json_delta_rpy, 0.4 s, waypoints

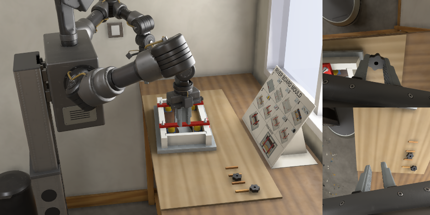R 401 -282 1137, 1 0 -100, 99 14 1, 23. L 420 379 1028, 0 0 -100, 45 89 0, 30. Base. Camera -14 -1609 1904, 22 86 -45, 96 -26 -4

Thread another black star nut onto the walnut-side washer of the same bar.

{"right": {"position": {"x": 0.8, "y": -1.5, "z": -0.7}, "rotation": {"roll": 0.1, "pitch": 0.1, "yaw": 0.0}}, "left": {"position": {"x": 27.5, "y": -113.7, "z": -1.3}, "rotation": {"roll": 0.2, "pitch": 0.0, "yaw": 6.0}, "grip": 0.00}}
